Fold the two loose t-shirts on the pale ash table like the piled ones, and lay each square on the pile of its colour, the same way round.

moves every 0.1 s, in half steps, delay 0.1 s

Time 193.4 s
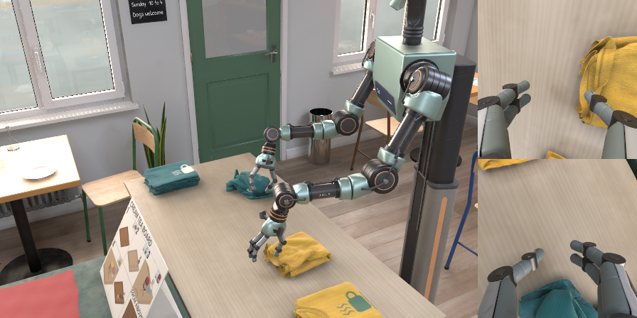C525 R515730665477587456403474499039t500471646i512528647m488528647e608670696 L515736563473596495583526549086t500552646i512449647m488449647e610670574

L519476515503500492500m500499500
L523480517502500490500
L529486521502500490500
L533492523503500489500
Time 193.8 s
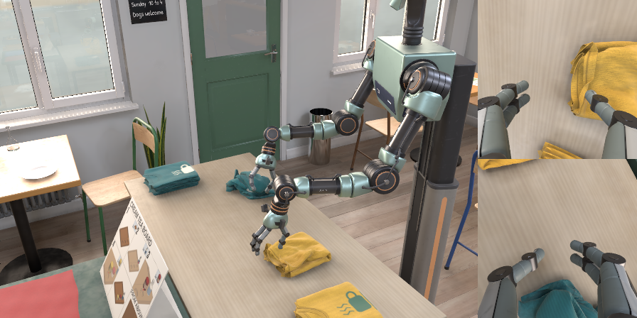C525 R515730665477587456403474499039t500471646i512528647m488528647e608670696 L519732566479598496585521549087t500552646i512448647m488448647e612670575

L537496523503498489500
L538500525501498488500
L542506528501500488500
L543508529502500490500
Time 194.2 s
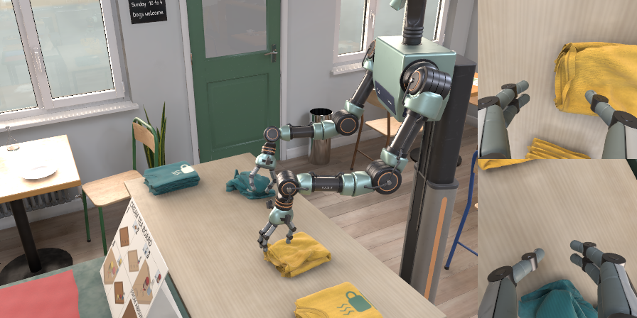C525 R515730665477587456403474499039t500471646i512528647m488528647e608670696 L527731571486599497586513550087t500552646i512448647m488448647e615672578

L541510526502500490500
L526506516
hold
hold
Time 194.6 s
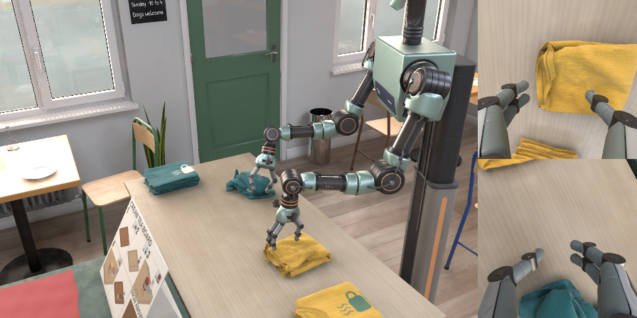C525 R515730665477587456403474499039t500471646i512528647m488528647e608670696 L533733576492600498586508550087t500552646i512448647m488448647e618674580

hold
hold
L517504511501500497500
L534510521501500493500
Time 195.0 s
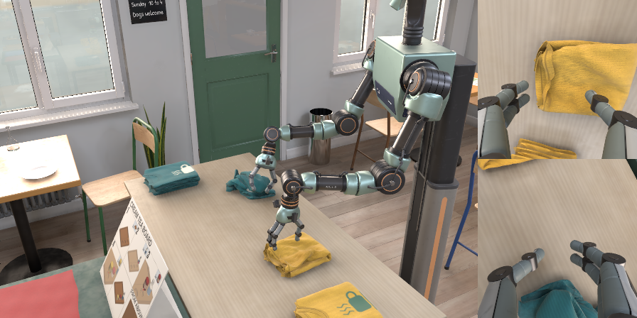C525 R515730665477587456403474499039t500471646i512528647m488528647e608670696 L533733576492600498586508550087t500552646i512448647m488448647e619674580

L541514526503500492500
L537512523503500492500
L534510521501500493500
L526508516500500496500
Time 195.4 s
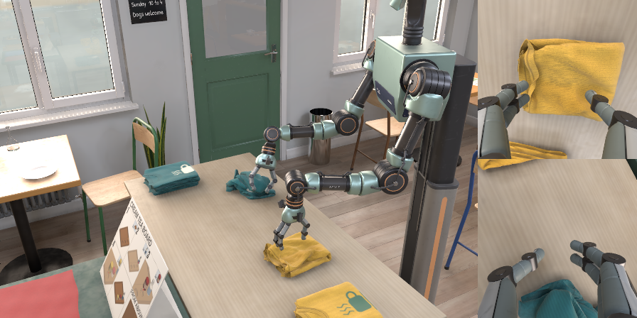C525 R515729665477587456403474499039t500471646i512528647m488528647e608670696 L541736580497600499587502550087t500552646i512448647m488448647e623675583

L516506509501500497500
hold
hold
hold
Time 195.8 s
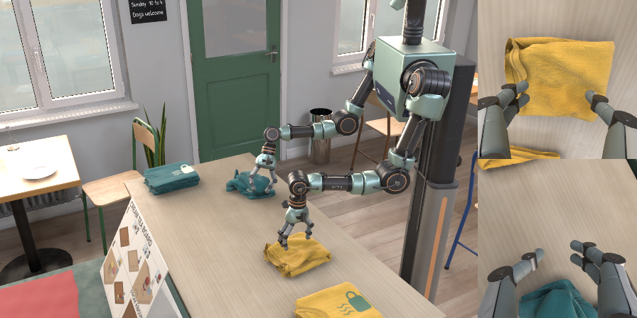C525 R515730665477587456403474499039t500471646i512528647m488528647e608670696 L544738582499600500587501550087t500552646i512448647m488448647e624676584

L504502503t500495500i500505500m500504500
L506508503
L507514505i500505500m500504500
L507516505i500505500m500504500
L507518505m500504500
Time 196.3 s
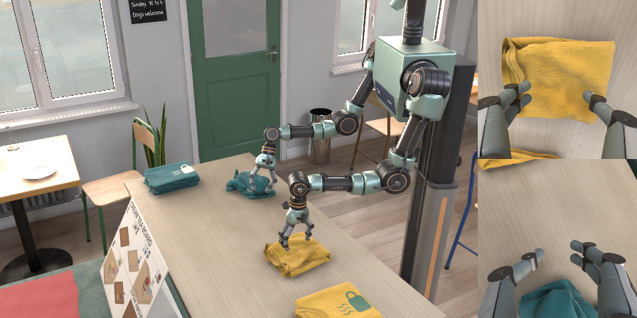C525 R515730665477587456403474499039t500471646i512528647m488528647e608670696 L544740583499600500587501550078t500548646i512453647m488452647e625676585

L509518504t500499500
L508516503t500497500
L505514502i500504500m500503500
L504516503t500499500i500501500m500501500
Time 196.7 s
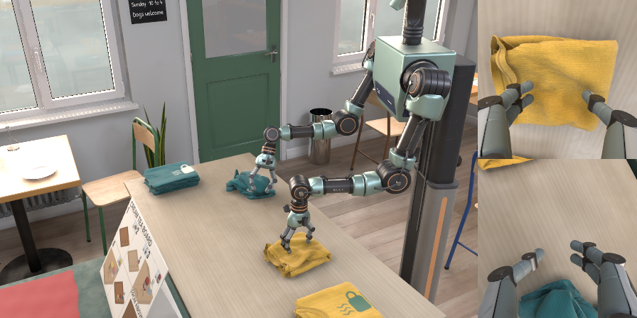C525 R515730665477587456403474499039t500471646i512528647m488528647e608670696 L546744583499600500587501550074t500546646i512456647m488455647e625676585

L501518502t500497500i500504500m500504500
L503516501t500499500i500499500m500499500
L502510499m500499500
L502506499t500501500i500498500
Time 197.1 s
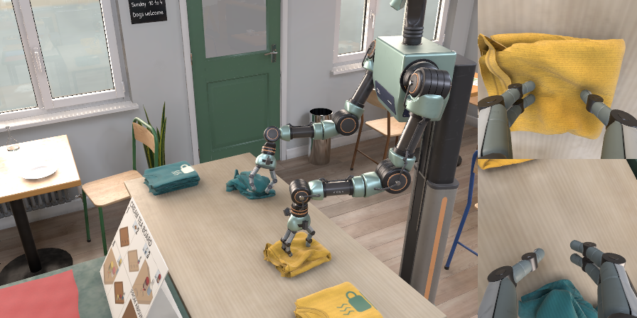C525 R515730665477587456403474499039t500471646i512528647m488528647e608670696 L546747584499600500587501550070t500544646i512458647m488457647e625676585

Lt500503500i500497500m500498500
L504500500500508500500i500496500m500498500
L507500501500516500500m500498500
L507500501500520500500i500497500
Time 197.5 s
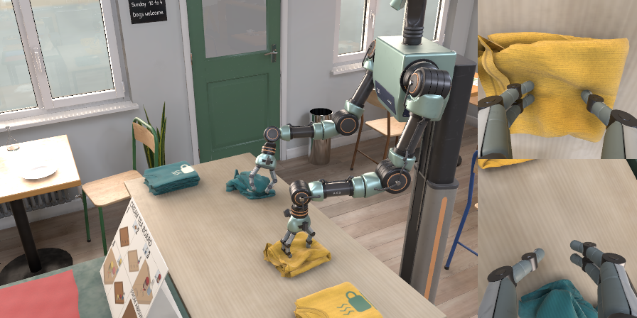C525 R515730665477587456403474499039t500471646i512528647m488528647e608670696 L546748584499600500588501547074t500546646i512455646m488455647e625676585

L508500503500522500500i500498500
L508498503500524500500
L510498502500526500500t500500499
L510498502500528500500
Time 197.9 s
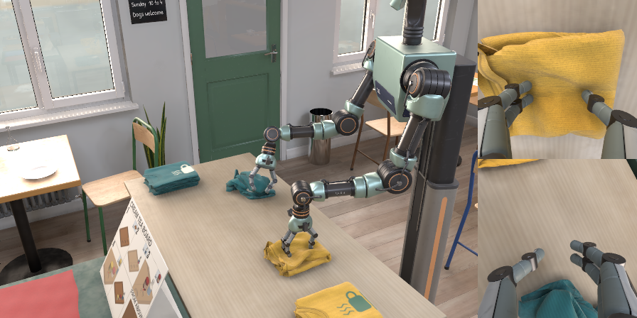C525 R515730665477587456403474499039t500471646i512528647m488528647e608670696 L547748584499600500595501532076t500547646i512453646m488454647e627676586

L510500502500530500500
L510500502500530500500t500501500
L510498502500530500500i500501500
L511498503500532500500
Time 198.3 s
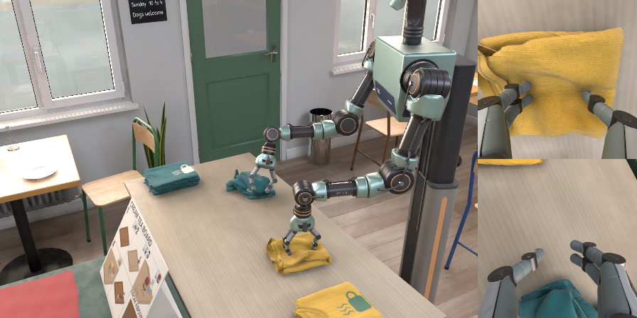C525 R515730665477587456403474499039t500471646i512528647m488528647e608670696 L549748584499600500599501511076t500547645i512453646m488454647e629677586

L511498503500534500500
L513500502500536500500
L513500502500536500500i500501501
L513498502500538500500i500502501
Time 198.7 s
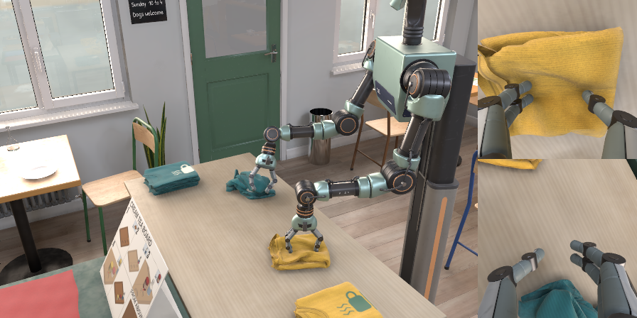C525 R515730665477587456403474499039t500471646i512528647m488528647e608670696 L551748584499600500599501487077t500547645i512453646m488454647e631677586

L512498501500536500500t500500501
L509500500499524498500i500502500
L504500500
Lt500499500
